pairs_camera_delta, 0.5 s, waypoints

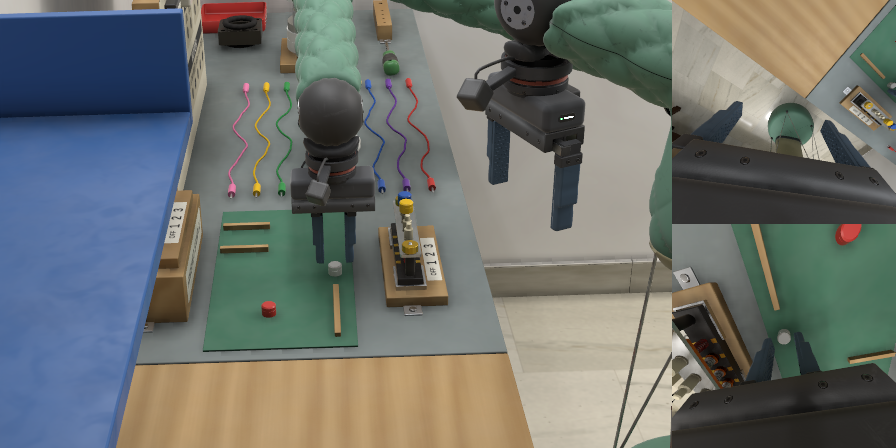R -2 39 1546, 3 88 47, -100 3 -1, 29. L 202 -32 1172, 3 88 47, -41 -42 81, 110. Camera 790, -2 -88 -47

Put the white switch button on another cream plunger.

R: position x=+1 y=+16 z=+9 | L: position x=+0 y=+0 z=+0
